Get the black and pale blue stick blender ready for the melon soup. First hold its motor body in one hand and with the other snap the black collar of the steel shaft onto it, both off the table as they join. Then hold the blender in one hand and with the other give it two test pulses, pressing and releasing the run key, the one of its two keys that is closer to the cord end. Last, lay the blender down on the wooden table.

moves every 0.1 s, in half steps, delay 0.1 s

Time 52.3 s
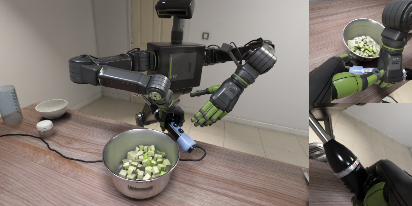C526 R516598398493600496566508575018t515529623i520563624m505561624r488564621l473567608e436543405 L543569389464571560551461577047t577423591i526363604m504359614r484369610l466390599e614528444

Lt487487493i501497497m501494494l496492491
Lt496501503i501504504m501517512r500502502l498497496
Lt494509511i502515513m501571521r502537520l501514510
Lt487515515i502525519m501605487r506588508l509557513
Lt478519514i501524515m501587449r507598464l516580483
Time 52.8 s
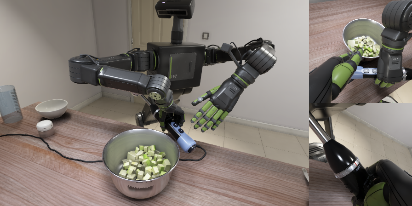C526 R516598398493600496566508575018t515529623i520563624m505561624r488564621l473567608e436543405 L543569389464571560551461577007t556404583i528369610m505394626r484380615l462389597e614528444

Lt479512508i501515507m501541441r505565442l514564453
Lt487507504i500505501r502520455l510525454
Lt495503501i500504501
Lt499501498i500498498m500500497r500499494l501500494
L499504505t500500498i501496498r500499495l500499496
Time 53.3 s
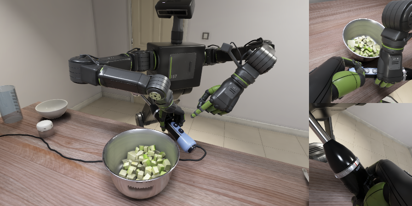C526 R516598398493600496566508575018t515529623i520563624m505561624r488564621l473567608e436543405 L543569389464571560551461577000t533420595i528395625m505460565r490464563l478464558e614528444

L493518511t499501500i501495497m500500499r500499496
L486534515t500502501i501496497l500499499
L482544517t500502500i501496497
L480550518
L481550520i500496497
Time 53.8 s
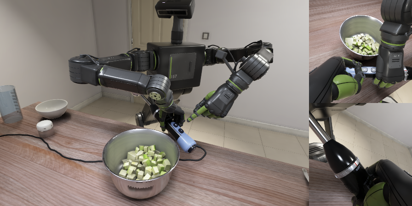C526 R516598398493600496566508575018t515529623i520563624m505561624r488564621l473567608e436543405 L540577392464571560551461577000t533422595i528394624m505460564r490463559l478463555e615532444

L485544518i500496497
L489532513i500496497
L494522510500500500500i501496497
L496518509i501496497
L498518508i501496497e501520497
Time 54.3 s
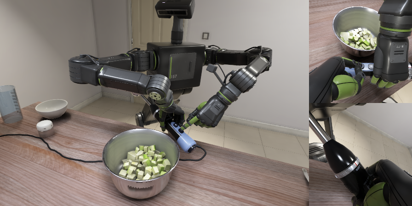C526 R515598398492600496566508575018t515529623i520563624m505561624r488565621l472567608e436543405 L536586394464571560551461577000t533422594i528394624m505460564r490463559l478463555e616536444

L498516508i500496497
R505490501 L498512508i500496496
Li500496496
Rt497532487r501490496l502496500 Li500497496
hold
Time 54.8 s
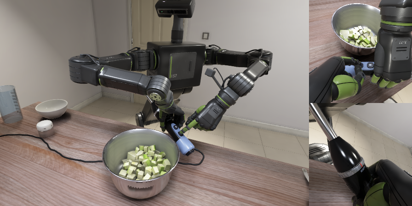C526 R515598398492600497566507575018t515529623i521563624m505561624r488565622l471566608e436542405 L536589395463571559551462577000t533422594i529390621m505460564r490463559l478463555e616538443

Li500499498
Li500501499
Li500500499
L502494503i500500501
L504484502
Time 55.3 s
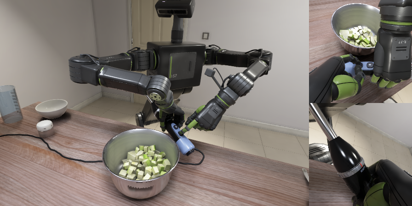C526 R516598398492600497566507575018t515529623i521563624m505561624r488565622l472566609e436542405 L536589395463571559551462577000t533422594i529389618m505460564r490463559l478463555e616538443

L503478501i500501502
L504476500
L504480500i500503502
L504488502i500501501
hold
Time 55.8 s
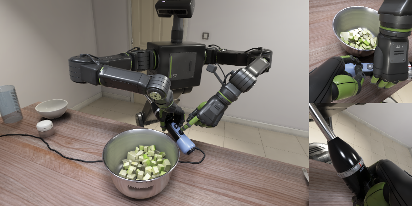C526 R516597398493600496566508575017t515529623i521563624m505561624r488565622l472566609e436542405 L537585394464571560551461577000t533422594i529391621m505460564r490463559l478463555e616537443

hold
hold
L500504504
L499512505
L498518508
L498518508
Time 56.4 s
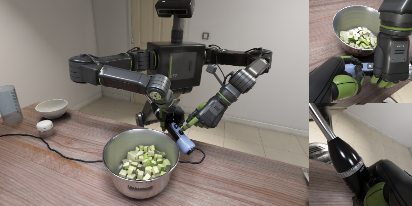C526 R516597398493600496566508575017t515529623i521563624m505561624r488565622l472566609e436542405 L536587395464571560551461577000t533422594i529390621m505460564r490463559l478463555e616538443

Rm499494497r500489495l503496499 L498516508i500501501
L498514508i499501501
hold
Li499500500
Ri500485496l502498499
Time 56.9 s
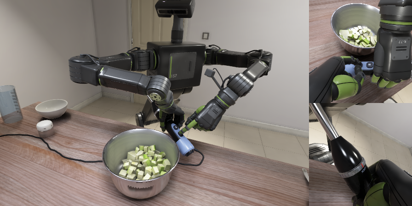C526 R515598398492600497566507575017t515529623i521562624m503561624r487565622l473566609e436542405 L536590395463572559551462577000t533422594i530390621m505460564r490463559l478463555e617539443

hold
Li498500500
hold
L501500506
L502490503
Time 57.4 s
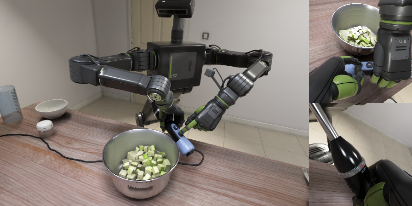C526 R515598398492600497566507575017t515529623i521563625m503561624r487565622l473566608e436542405 L536590395463572559551462577000t533422594i529390621m505460564r490463559l478463555e617539444

L504478500
L506466499
L511456496
L520448495i501500500
R499494505496498498500 L530444497
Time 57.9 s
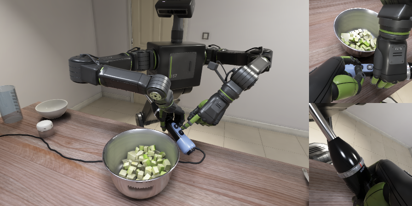C526 R516597398493600496566508575017t515529623i521563625m503561624r487565621l473566608e436542405 L538581393464571560551461577000t533422594i528390621m505460564r490463559l478463555e616535444

R489500513493492495500 L539440496
R479506524489488493500 L546440499e508470509
R466512533484484488500 L548442500
R455516537480478486500 L544444500
R447516537480476486500 L535454501
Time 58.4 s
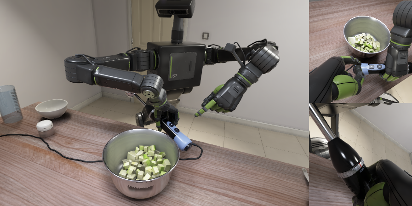C526 R509601403502599484558512581017t515529623i521563625m503561624r487565621l473567608e427544413 L550566392464571560551461577000t533422594i529390621m505460564r490463559l478463555e620528447

R444516534481476488500 L526466501
R438516533483476487500 L514484501
R430514531485476486500
R419510528486476487500
R413508522489476488500m501495498l501497500
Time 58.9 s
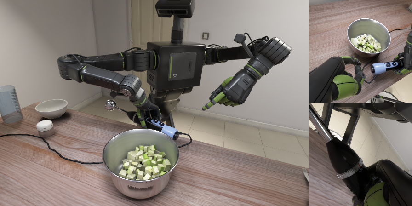C526 R491607410519594471541519589017t514529623i521563625m503561624r487565621l473567608e410548435 L553562391464571560551461577000t533422594i529390621m505460564r490463559l478463555e620527448

R411502514494476490500
R410498508500478491500
R410492500503482494500 L504498502
R414490494506484499500t499531488l500497500e492502542
R420490488509486500500e498506517
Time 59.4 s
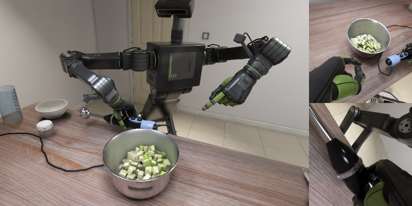C526 R468608411532591475525518595017t514530623i522563625m504561624r487565621l473568608e404548456 L553562391464571560551461577000t533422594i529390621m505460564r490463559l478463555e620527448

R434496489510490501500
R459512493507494501500
R483524498
R497528502
R501524502
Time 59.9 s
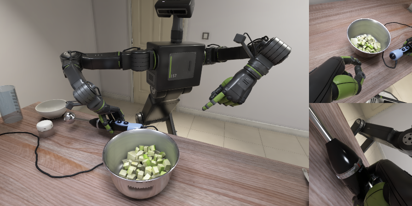C526 R458613409534592481520513597017t514529623i522563625m504561624r487565621l472568609e404548456 L553562391464571560551461577000t533422594i529390621m505460564r490463559l478463555e620527448

R501518502
R499510503
R500502504t500531488l501496499
hold
hold
